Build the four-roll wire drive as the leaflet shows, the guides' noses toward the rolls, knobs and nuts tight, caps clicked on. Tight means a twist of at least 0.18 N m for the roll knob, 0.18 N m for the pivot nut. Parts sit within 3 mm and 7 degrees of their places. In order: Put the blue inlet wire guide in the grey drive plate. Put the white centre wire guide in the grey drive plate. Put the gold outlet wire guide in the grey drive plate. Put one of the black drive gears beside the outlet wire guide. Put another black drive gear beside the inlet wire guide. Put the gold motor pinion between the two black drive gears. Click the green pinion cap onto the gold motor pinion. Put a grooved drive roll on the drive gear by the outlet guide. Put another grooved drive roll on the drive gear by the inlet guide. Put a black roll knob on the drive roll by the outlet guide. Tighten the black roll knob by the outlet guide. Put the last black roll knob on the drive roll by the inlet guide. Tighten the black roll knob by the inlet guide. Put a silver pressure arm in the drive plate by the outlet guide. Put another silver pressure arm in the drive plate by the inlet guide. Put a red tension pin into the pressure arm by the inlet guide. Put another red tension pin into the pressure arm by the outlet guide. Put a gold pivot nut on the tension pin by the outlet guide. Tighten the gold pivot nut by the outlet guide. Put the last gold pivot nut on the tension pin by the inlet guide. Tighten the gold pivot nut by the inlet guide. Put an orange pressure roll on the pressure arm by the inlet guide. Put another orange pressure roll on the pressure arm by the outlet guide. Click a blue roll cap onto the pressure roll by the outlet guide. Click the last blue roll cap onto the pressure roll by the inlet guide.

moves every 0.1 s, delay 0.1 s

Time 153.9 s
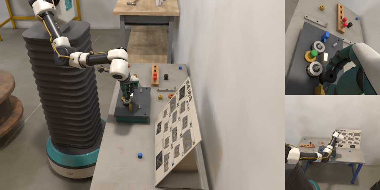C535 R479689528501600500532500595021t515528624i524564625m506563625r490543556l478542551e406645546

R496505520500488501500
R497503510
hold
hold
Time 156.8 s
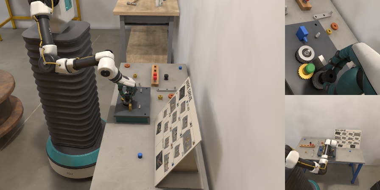C535 R478697535500600500594500534020t515528624i524564625m506563625r490543556l478542551e384658550

R501499499500555499500
R500499499499556500500
R500499499499558500500
R500499499499559500500
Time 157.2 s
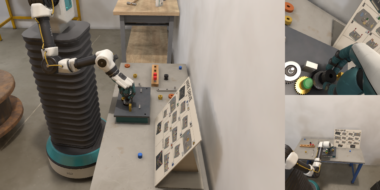C535 R478697535500600501592500461020t515528624i524564625m506562625r490543556l478542551e381667565

R500499499499561500500
R500499499499561501500
R500499500499562501500
R499499500499562501500
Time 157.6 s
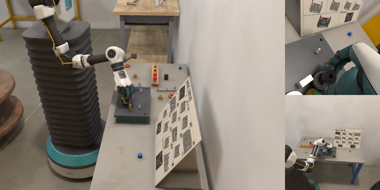C535 R478697535501600501533501406020t514527624i524563625m506562625r490543556l478542551e394670584

R499499500499562501500
R499498500499559501500
R499498500499539501500
R499498500499517501500t504516496
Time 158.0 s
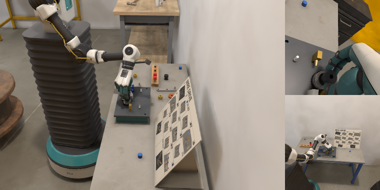C535 R478697535501600500455500411020t513527624i524563625m506562625r490543556l478542551e413662587

hold
hold
hold
R499498501500500500500m500494498
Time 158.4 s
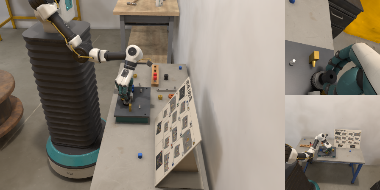C535 R478697535500600500449500414020t514527624i524563625m506562625r490543556l478542551e416660587

hold
Rt504517495
hold
R499498501
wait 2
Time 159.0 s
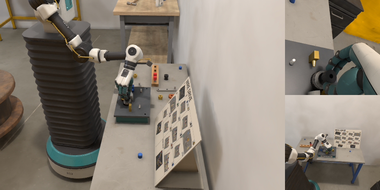C535 R478697535500600500449500414020t515528624i524563625m506562625r490543556l478542551e416660587

hold
R499498500500498500500t502511498i499495499m500495499
R500498499499496500500t501503500i500499500m500499500
R500498499499494500500t500499500i500501500m500501500
R500499500500488500500t500498500i500504500m500504500
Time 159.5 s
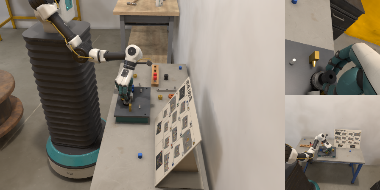C535 R478697535500600499452499412022t515526625i524563625m506562625r490543556l478542551e416660587

R500499501500469499500t500497500i500505500m500504500
R500499501500450499500i500503500
R498499502500439500500
R498498501500436500500t500501500i500501500m500503500r500499502l500499502
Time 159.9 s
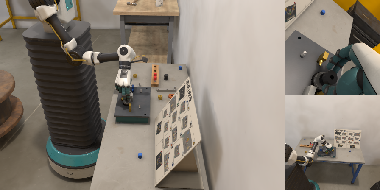C535 R478697535500600500489500401029t514523625i524568625m506566625r490543556l478542551e407666588

R499498501500436499500r500498506l500499503
R500497501500436499500r500499504l501497504
R500498502500439499500r500497504l501499505
R501498502500441499500r500498504
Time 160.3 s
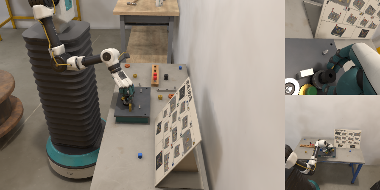C535 R477697535499600500570500428030t514524625i524569625m506569625r490541560l478540554e388670578

R501498502501443499500l500500503
R500497501501444500500
R500497501501444500500r500501502l500500501
R500498501501445499500
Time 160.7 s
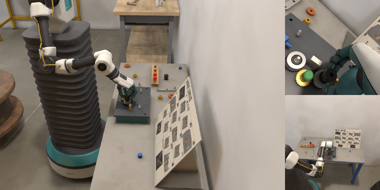C535 R478697535499600499600501509030t515524625i524569625m506569625r490539564l479539559e379664558

R500498501501446499500
R500497501501446500500
R501497501501444501500i499500500
R500497502501444501500
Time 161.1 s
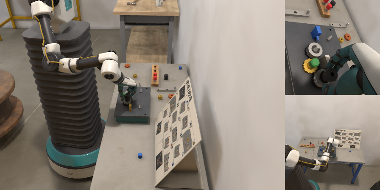C535 R478697534500600498566501575030t515524625i524569625m506569625r490540566l478539559e390655548

R500497502501445501500
R499497502501453500500
R499496503501473501500
R498497502500490501500
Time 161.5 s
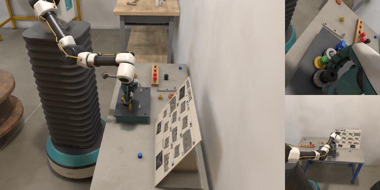C535 R478697535501600500504500600031t515524625i523569625m506569625r490540566l478539559e413647553

hold
hold
R500498502
hold
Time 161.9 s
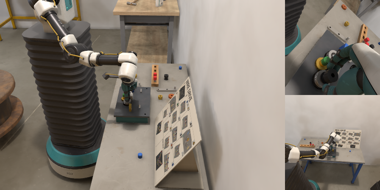C535 R478697535500600500500500600031t515524625i523569625m506569625r490540566l478539559e416645554

R500498502500501500500t500506500i500496500m500495500
R499498502500503500500
R499498502500505500500i500496500m500495500
R499498502500507500500t501504499i500499500m500499499
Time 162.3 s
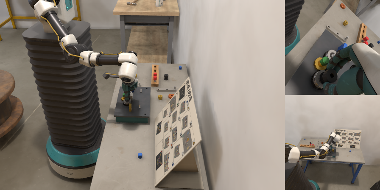C535 R478697535500600500502500600024t514528625i523566625m506566626r490540566l478539559e416646554

R500499502500516500500t501511497i500497499m500496498r500500498l500500499
R500499501500533500500t502516495i499495498m499494497r500500497l501500497
R499499501500548500500t502514496r500500497
R499498502500555500500t502515496i499492498m500493498r500500497l501501497
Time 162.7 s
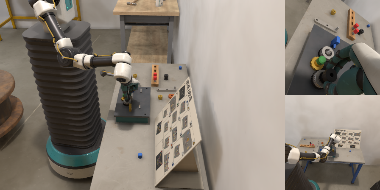C535 R478697535499600500526501597021t514529624i524566625m506565625r490540564l479539558e408649551

R499498503500556499500t502517495i499490498m500492498r500500497
R500498503500555499500r500500497l500500498
R500498503500554499500t503516495i499492498m500493497r500500497l500500498
R500498503500554500500t503514496i499494498m500495498l500500498
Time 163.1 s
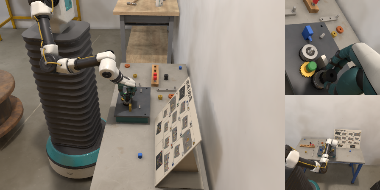C535 R478697535499600500590501544020t513530624i524565625m506564625r490540560l479540554e386657549

R501498502499555500500t503512497i499495499r500501498l500501498
R501498502499557500500t504511497i499496499m500496499r500501498l500501498
R501498502499556500500t504511497
R501498502499557500500t504510498m500497499r499501499l500501499
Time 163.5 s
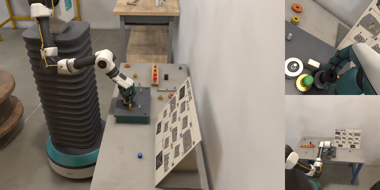C535 R478697535500600501595501470021t513529624i524565625m506564625r490541557l478541552e380666563

R501498502499559501500t504509498i499496499
R501498502499562501500r500502499
R502498501499564502500
R502498501499565502500
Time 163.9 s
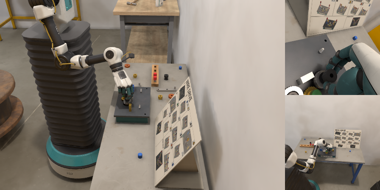C535 R478697535501600502552501415021t514529624i524565625m506564625r490542556l478542551e392670582

R501498501499565502500
R501498501499564501500
R501497501499547501500
R501497501499523502500
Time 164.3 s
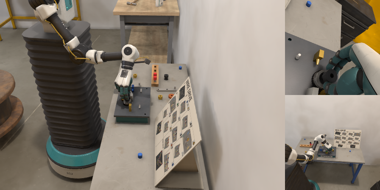C535 R478697535501600501458502409021t514529624i524565625m506564625r490543556l478542551e412663588

hold
hold
R499498501500500500500
hold
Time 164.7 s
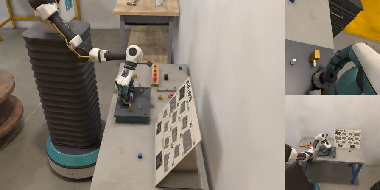C535 R478697535500600500448501414021t514529624i524565625m506564625r490543556l478542551e417659587

hold
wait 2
R499498501500500500500
hold
hold
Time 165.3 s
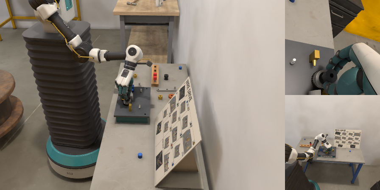C535 R478697535501600501448501414021t514529624i524565625m506564625r490543556l478542551e416660587

hold
R500498501500498501500t502506499i499498500m500499500
R501498501500496501500t500501500i500499500m500499500
R500497501500493500500t500498500i500502500m500502500
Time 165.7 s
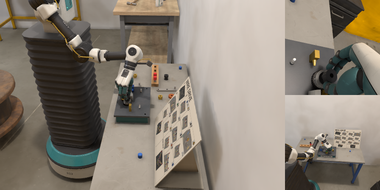C535 R478697535500600501450501414022t514528625i524566626m506565625r490543556l478542551e416660587

R500498501500487500500t500496500i500504500m500504500
R500498501500469500500
R499499501500450500500t500497500i500501500
R498499501500438500500m500501500r500498503l500500503
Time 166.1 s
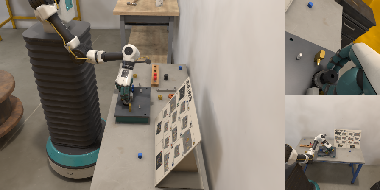C535 R478697535500600501478501403029t514524625i524569626m506568625r490543556l478542551e412663588

R498498501500435499500t501500500m500501500r500498507l500499504
R499498501500435499500i500501500r500498506l501497504
R499498501500436499500i500501500r500500502l501498504
R500498501500438499500r500500502l500500503
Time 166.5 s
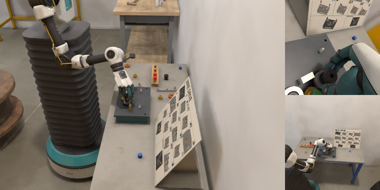C535 R478697535499600501561501421030t515524625i524569626m506569625r490540562l479540555e393670583

R500498502501441499500l500500503
R500498502501443499500r500499503
R500498502501444499500r500500502
R500498501501444500500r500500502l500500501
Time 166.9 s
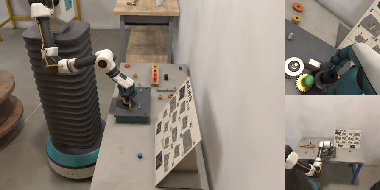C535 R478698535499600499600501490031t515524625i524570626m506569625r490540565l479539559e381666563

R500498501501445500500
R500497501501445500500
R500497501502445500500
R500497501502444500500
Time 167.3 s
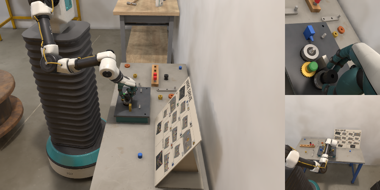C535 R478698535499600498584502554031t515524625i524570626m506569625r490540566l478539560e386658550

R500497501502444500500
R500497502501445500500
R500497502501454500500
R499497503501473501500
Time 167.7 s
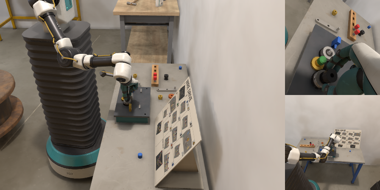C535 R478698535501600499516501599031t515524625i524570626m506569625r490540566l478539560e408650552

R498497502500489501500
hold
hold
R499497501500503500500t500505500i500496500m500496500
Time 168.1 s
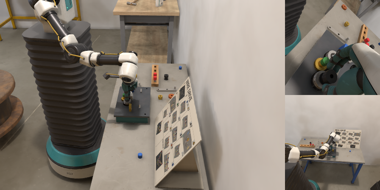C535 R478698535500600500499500600031t515524625i524570626m506569625r490540566l478539560e416646554

R499498502500505500500t500506500i500494500m500495500
R499499501500507500500m500495500
R499499502500511501500t500505498i500499499m500499499r500500499
R499499501499527500500t501511497i499498499m500498498r500500497l501500497
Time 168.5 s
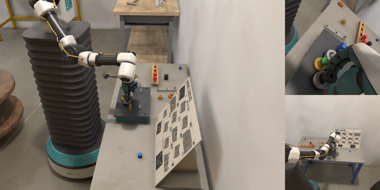C535 R478697535500600500507500600023t515527625i524565626m506565626r490540566l478539560e414646554

R499499501499544500500t502512497i499496499m500496498
R498498502500554500500t503515496i499494498m500495498r500500497
R498498502500556499500t503517495i499491498m500494498r500500497l500500498
R499498503500557499500l500500498
